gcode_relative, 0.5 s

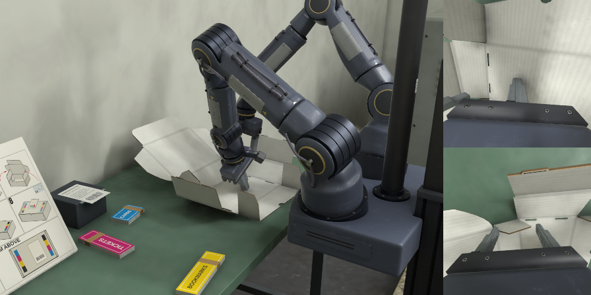R 503 -147 859, 11 0 -99, -99 1 -11, 80. L 421 -50 795, 0 -46 -89, 0 89 -46, 0. Base. Camera -388 1267 1483, 53 -78 -34, -82 -57 1

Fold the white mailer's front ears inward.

T1 G91 G1 X-52.3 Y2.5 Z1.0 A-0.4 B-5.7 C0.1 S78.3
T2 G91 G1 X-0.4 Y0.0 Z0.2 A0.0 B0.0 C0.0 S0.4
